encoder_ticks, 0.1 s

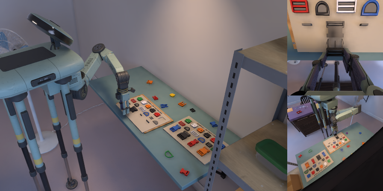R joints -33 108 77 141 69 84 -99, 444 -193 44, 0 0 -100, -18 -98 0, 47. Torso joints 558. Base. Camera -369 -1257 1042, 57 61 -55, 73 -68 0
1672,3274,2922,3653,2829,3008,926,47,558,0,0,2048

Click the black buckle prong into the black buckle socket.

1674,3271,2934,3657,2840,3002,924,38,558,0,0,2048
